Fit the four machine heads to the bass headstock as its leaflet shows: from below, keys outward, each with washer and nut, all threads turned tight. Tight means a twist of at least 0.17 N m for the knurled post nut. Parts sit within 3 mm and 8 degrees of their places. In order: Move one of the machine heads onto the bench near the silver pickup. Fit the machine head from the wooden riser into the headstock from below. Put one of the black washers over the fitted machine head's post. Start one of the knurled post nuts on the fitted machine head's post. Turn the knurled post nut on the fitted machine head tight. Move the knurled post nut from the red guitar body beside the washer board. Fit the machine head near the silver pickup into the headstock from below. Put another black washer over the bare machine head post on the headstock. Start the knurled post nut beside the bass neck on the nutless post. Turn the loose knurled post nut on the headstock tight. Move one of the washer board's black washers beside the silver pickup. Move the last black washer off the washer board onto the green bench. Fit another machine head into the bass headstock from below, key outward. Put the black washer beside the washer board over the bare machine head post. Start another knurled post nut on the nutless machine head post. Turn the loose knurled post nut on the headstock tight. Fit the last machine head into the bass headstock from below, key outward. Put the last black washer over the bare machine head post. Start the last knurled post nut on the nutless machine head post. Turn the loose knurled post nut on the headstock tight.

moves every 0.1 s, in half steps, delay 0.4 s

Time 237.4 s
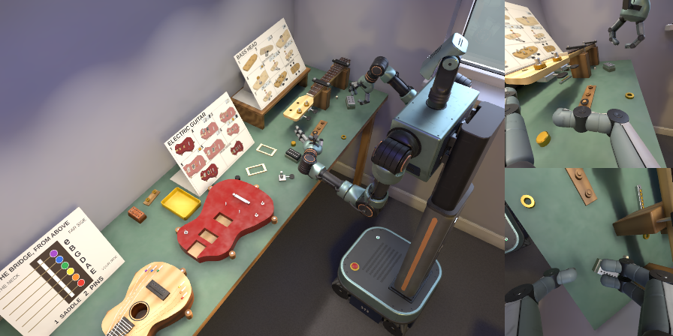C548 R611843666473594521451467581030t500476630i512523630m488523630e684829619 L554848609529518594593520468055t500472607i512400631m488400631e596840501

R514502502
hold
hold
R499498496
hold
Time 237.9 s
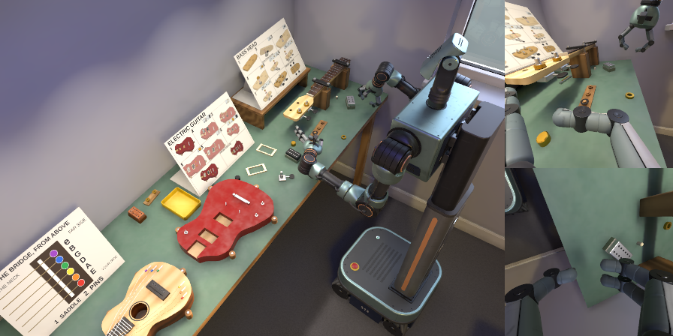C548 R624849668486595528435469570030t500476630i512523630m488523630e695828618 L554848609529518594592520468055t500472607i512400631m488400631e596840501

R501488498e494494500 L501490496e500492500
R501474498e496478501 L501474496e500476500
R501458498e496462501 L501458498e497462501
R501446496e495456503 L501446498e497456501
R501446498e496454505 L501446498e499456502
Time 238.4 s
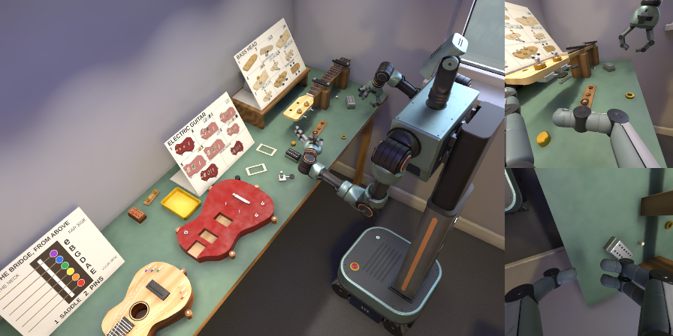C548 R624849668486595528435470570030t500476630i512523630m488523630e696827618 L554848609529518594592520468055t500472607i512400631m488400631e596840501

R501452498e495456503 L501452498e499458502
R501456498e496458501 L501458498e497458501
R501456498e496460499 L501458498e498458499
R501460498e497460497 L501460498e498458499
R501470498e498464493 L499470497e498460499
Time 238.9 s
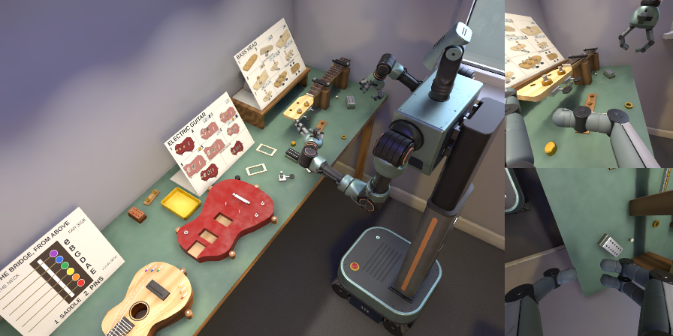C548 R624837668486595528436470570030t500476630i512523630m488523630e696818619 L554836609529518594592520468055t500472607i512400631m488400631e596831501

hold
hold
R501500496
hold
hold
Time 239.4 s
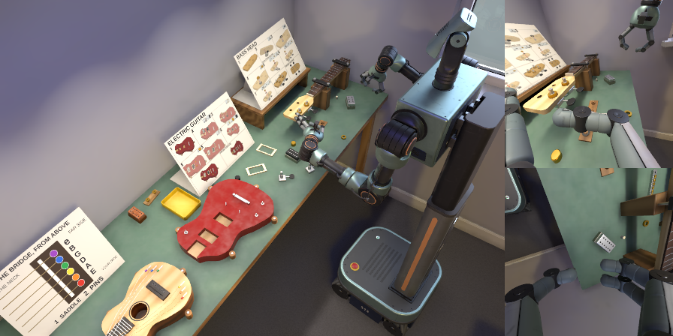C548 R624827668486595528435470570030t500476630i512523630m488523630e696807619 L554827609529518594593520468055t500472607i512400631m488400631e596820501

B500502501
B504509510
L501498496 B509521524
R493496496501500498500 B515534539
B520546552
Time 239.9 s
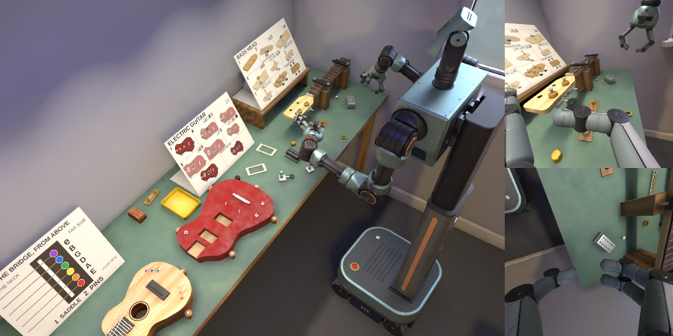C548 R624828668486595528436470570030t500476630i512523630m488523630e696807618 L553827609529518594592520468055t500472607i512400631m488400631e596819501

B523553560
R496496494 B523556563
B522554562
B520548555
B516539546
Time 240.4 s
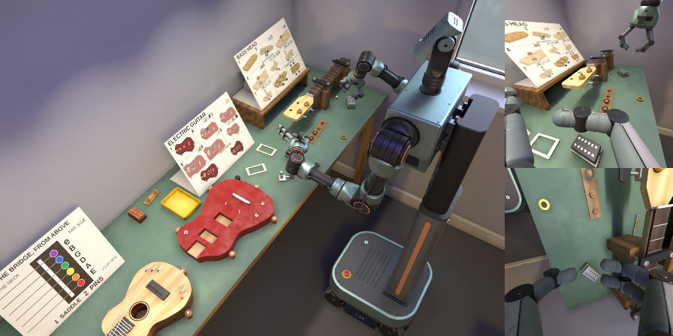C548 R590828656482595526427470561030t500476630i512523630m488523630e671807616 L528827589516518597596520480055t500472607i512400631m488400631e585820489

B511527532
B505512516
hold
hold
hold
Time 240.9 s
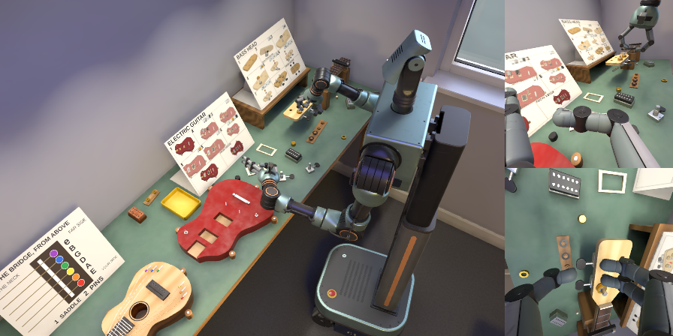C548 R540828628478595522416470545030t500476630i512523630m488523630e627807605 L492827549497517598598520499055t500472607i512400631m488400631e569820462

hold
hold
hold
hold
hold
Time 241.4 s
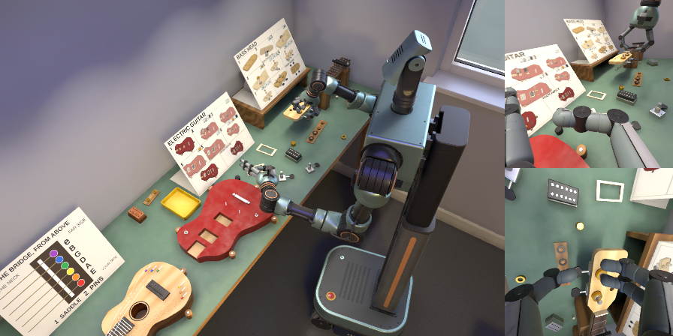C548 R539828627477595521416470544030t500476630i512523630m488523630e622807603 L492827548496518598598521501055t500472607i512400631m488400631e567819459

hold
hold
R506500502503488497500t500496500i500504500m500504500
R514504509506474494500
R526506517509456490500t500497500
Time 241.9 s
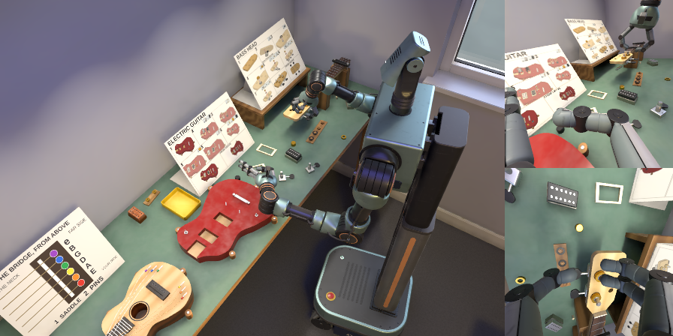C548 R537828626477595522416470544030t500476630i512523630m488523630e621807603 L491827547496518598598520501055t500472607i512400631m488400631e567819459

R532508523513442487500
R540508526516428482500
R543508524515418480500
R544504521513414479500
R543502516513414479500
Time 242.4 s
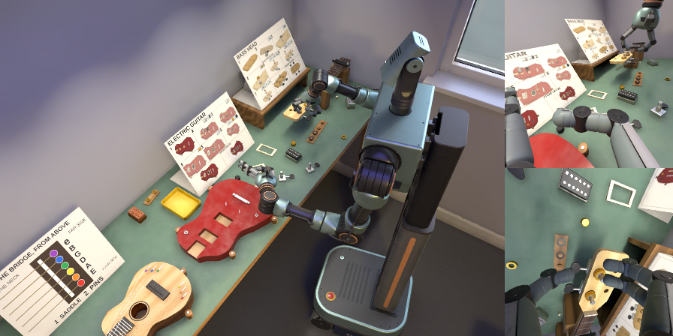C548 R541829629478595521406473521037t500472630i512526630m488526631e626804607 L491827547496518598598520501055t500472607i512400631m488400631e567819459

R539500510511420480500
R532498506507430483500
R527496502505440485500
R523494501504452489500
R515496499502468492500
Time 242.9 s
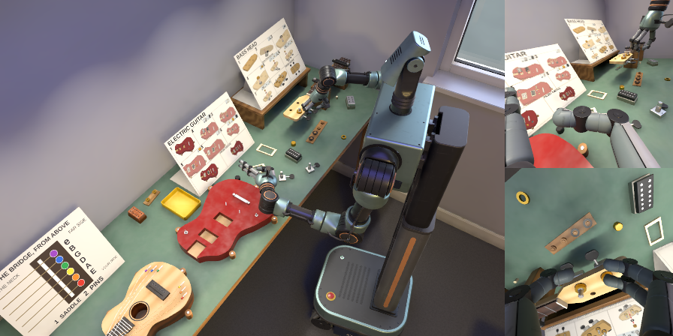C548 R552831635481596518415493448037t500472630i512526630m488527631e641785621 L491827547496518598598520501055t500472607i512400631m488400631e567819459

R511496497502478494500
hold
hold
R501498498500500500500
hold
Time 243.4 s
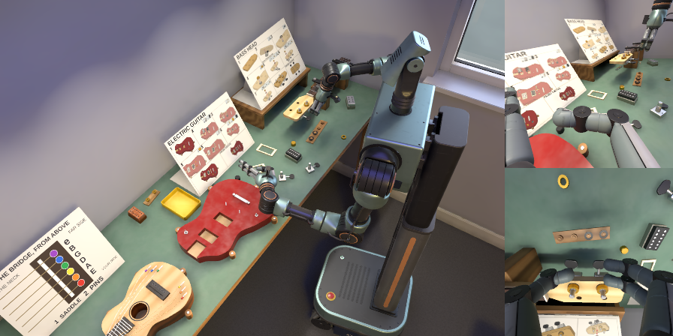C548 R558831636484598514445503416037t500472630i512527630m488527631e646768629 L491827547496518598598520501055t500472607i512400631m488400631e567819459

hold
hold
hold
hold
hold
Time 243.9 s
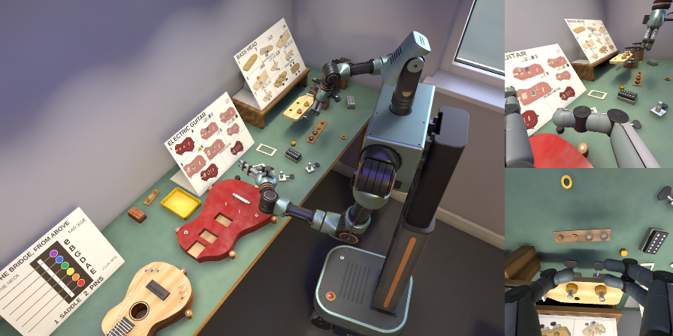C548 R558831636485598513448503415037t500472630i512527630m488527631e646768629 L491827547496518598598520501055t500472607i512400631m488400631e567819459

R501496498
hold
R501498498
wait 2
R502512494501502498500
R502528494499506497500
R502540494499506497500
R501544496
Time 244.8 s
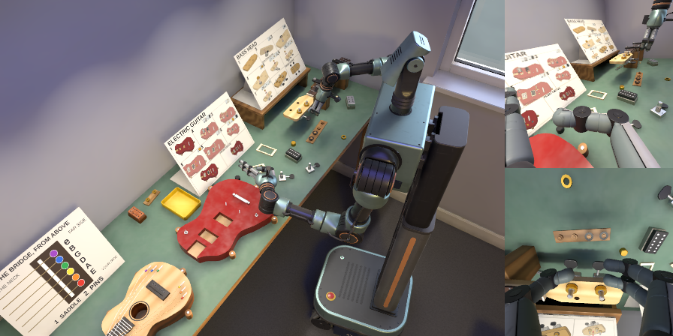C548 R557831636485598513448503415037t500472630i512527630m488527631e646769628 L491827547496518598598520501055t500472607i512400631m488400631e567819459

R501548498501500498500
R501548498
R500546500500502500500
R500548500
R498548499
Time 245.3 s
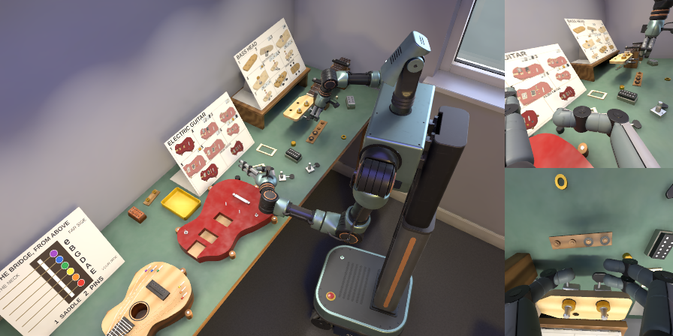C548 R558841635487598513445504416037t500472630i512527630m488527631e645783621 L491827547496518598598520501055t500472607i512400631m488400631e567819459

R498546499501500498500
R499546502
R499544502498502499500
R499536502
R498524499
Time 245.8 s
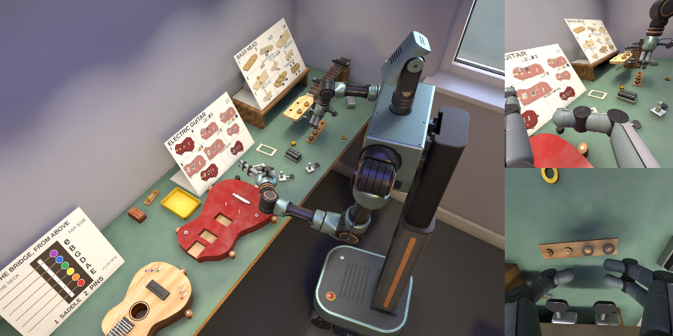C548 R557854636488598513445504417037t500472630i512527630m488527631e642795612 L491827547495518598598520501055t500472607i512400631m488400631e567819459

R500512500
hold
hold
hold
hold
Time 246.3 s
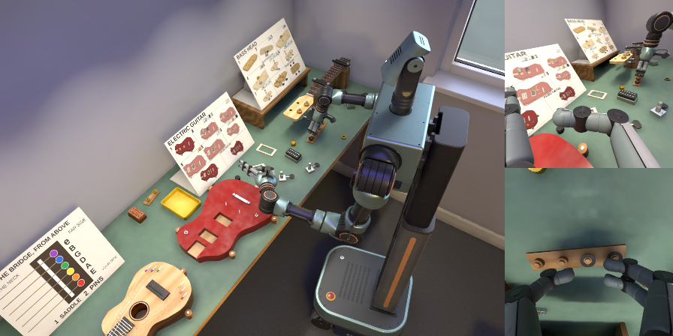C548 R557864637489599512444503417037t500472630i512527630m488527631e639802605 L491827547495518598598520501055t500472607i512400631m488400631e567819459

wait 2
R500508500501500498500
R499520502499500497500
R499526504499502497500
R499526504
R498522499
R501516498
R501508498
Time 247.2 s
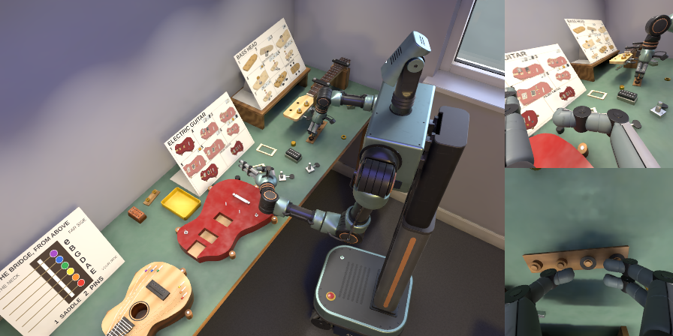C548 R556867637489599511444503417037t500472630i512527630m488527631e637804604 L491827547496518598598520501055t500472607i512400631m488400631e567819459

hold
Ri500501501
hold
hold
Ri500502502
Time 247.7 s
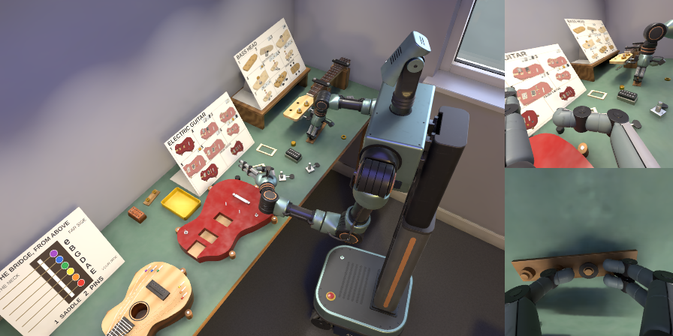C548 R556872638490599511443503418037t500472630i512526630m488526630e635806601 L491827547496518598598520501055t500472607i512400631m488400631e567819459

hold
R503500499501500498500
hold
Ri500503502
Rt500506500i500496501m500495500
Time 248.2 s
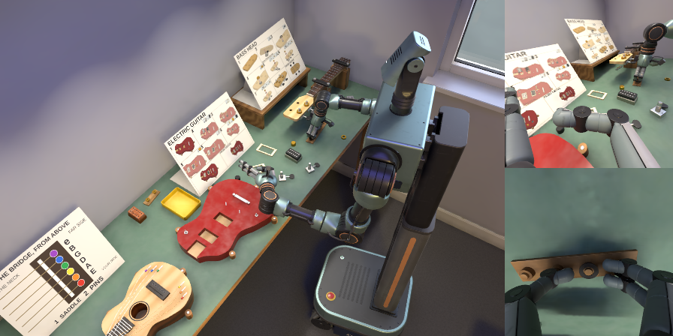C548 R556872638490599511443503418037t500472630i512525630m488526630e635806601 L491827547496518598598520501055t500472607i512400631m488400631e567819459

hold
Ri500495500m500495500
Rt500502500i500495500m500495500
Rt500502500i500495500m500495500
Rt500502499i500495500m500495500
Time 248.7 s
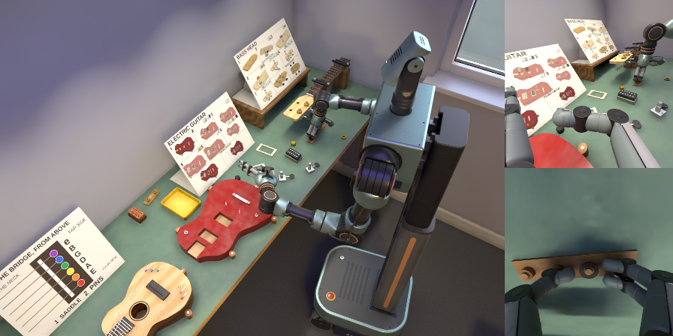C548 R556872638490599511444503418032t500475630i512524631m488524630e635806601 L491827547496518598598520501055t500472607i512400631m488400631e567819459

Rt500503499i500495500m500495500
Rt500504500i500495500m500495500
Rt500504500i500495500m500495500
Rt500499500i500501500m500499500
Rt500501499i500500499m500498499
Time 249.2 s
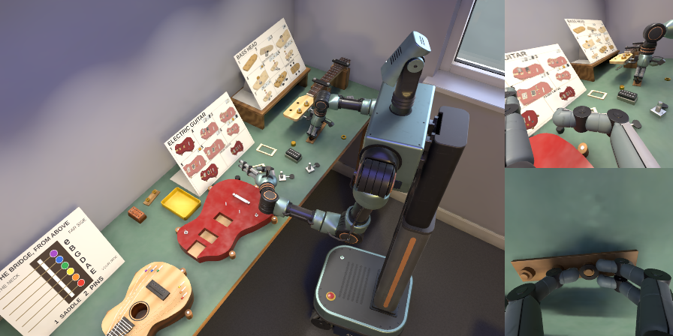C548 R556872638491599511443504418021t500479629i512517630m488517630e635806601 L491827547496518598598520501055t500472607i512400631m488400631e567819459

Rt500503498i500499499m500498498
R501496498
R501486496t500504499i500498500m500497499
R504472495
R504456493501500503500m500496499
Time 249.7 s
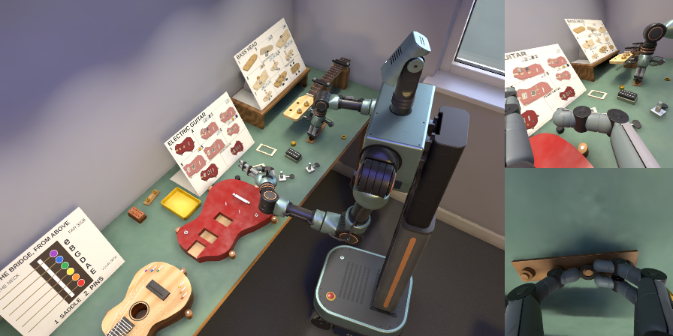C548 R556872638491599511443504418017t500480629i512514630m488515631e635806601 L491827547496518598598520501055t500472607i512400631m488400631e567819459

R505444491503498503500i500498499
R505440491
R504442493502498501500
R502440494501498503500
R502440494
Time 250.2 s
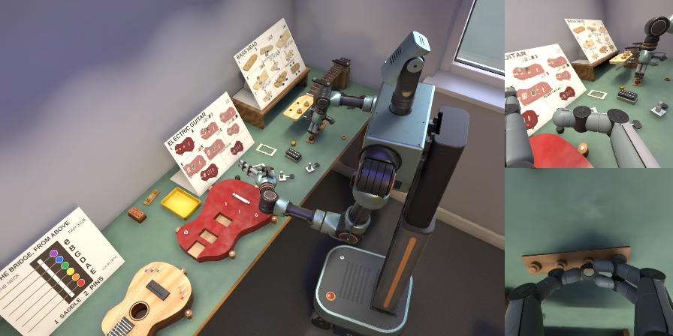C548 R556865637490599512443504418016t500481630i512513630m488515631e637804603 L491827547496518598598520501055t500472607i512400631m488400631e567819459

R504440495
R504440495
R504440495500498500500
R501442496501498503500
R501448496
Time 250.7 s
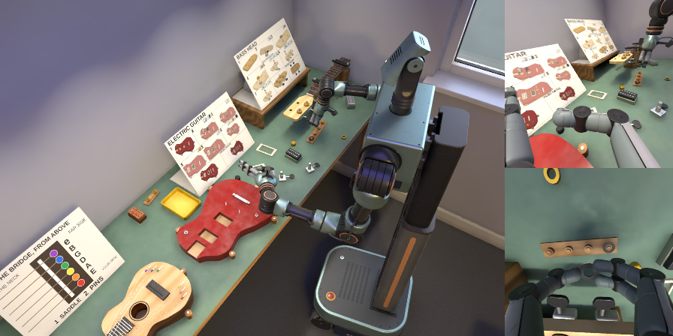C548 R557850636488598513445504417016t500481630i512513630m488515631e642795612 L491827547496518598598520501055t500472607i512400631m488400631e567819459

R503458497
R508470502499498497500
R514480509499498496500
R518500516500500494500
R527520526499500489500
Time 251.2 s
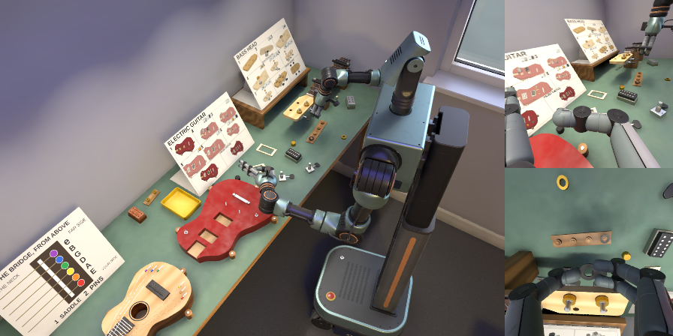C548 R557836635487598513445504416016t500481630i512513630m488515631e644781622 L491827547496518598598520501055t500472607i512400631m488400631e567819459

R539536536497502484500
R552548548494502481500
R561560558489504482500
R567566566487504483500
R566564570487506487500
